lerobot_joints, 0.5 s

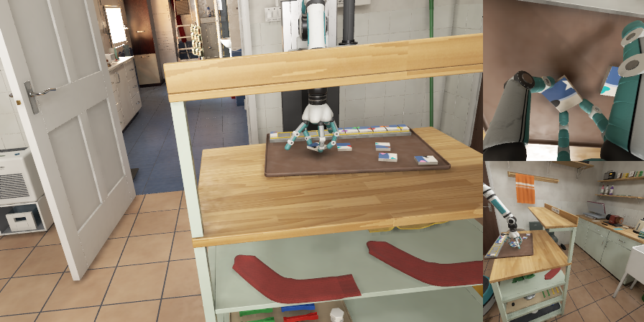R joints 6 50 96 0 35 -46, 614 -53 36, 0 0 -100, 76 65 0, 58, tips 0 -37 146, 111 -36 129, 22 31 146, -21 31 146, -111 -36 130. Torso joints 733. Base. Camera 1837 -216 496, -92 -8 -38, -5 99 -9
{"j1.pos": 5.5, "j2.pos": 49.6, "j3.pos": 95.9, "j4.pos": 0.1, "j5.pos": 34.6, "j6.pos": -46.1, "grip.pos": 37, "thumb_x.pos": 0.0, "thumb_y.pos": -36.5, "thumb_z.pos": 146.3, "index_x.pos": 111.4, "index_y.pos": -36.4, "index_z.pos": 129.4, "middle_x.pos": 21.7, "middle_y.pos": 30.7, "middle_z.pos": 146.2, "ring_x.pos": -21.5, "ring_y.pos": 30.6, "ring_z.pos": 146.1, "little_x.pos": -111.4, "little_y.pos": -35.9, "little_z.pos": 129.7, "t1.pos": 733.1, "forward.pos": 0.0, "left.pos": 0.0, "turn_left.pos": 0.0}

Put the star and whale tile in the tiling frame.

{"j1.pos": 3.2, "j2.pos": 37.1, "j3.pos": 117.5, "j4.pos": -0.2, "j5.pos": 25.3, "j6.pos": -18.2, "grip.pos": 28, "thumb_x.pos": 0.0, "thumb_y.pos": -24.7, "thumb_z.pos": 142.3, "index_x.pos": 111.5, "index_y.pos": -35.8, "index_z.pos": 129.5, "middle_x.pos": 16.7, "middle_y.pos": 21.8, "middle_z.pos": 143.2, "ring_x.pos": -16.0, "ring_y.pos": 21.6, "ring_z.pos": 143.1, "little_x.pos": -111.7, "little_y.pos": -35.9, "little_z.pos": 129.4, "t1.pos": 733.2, "forward.pos": -0.1, "left.pos": 0.0, "turn_left.pos": 0.0}
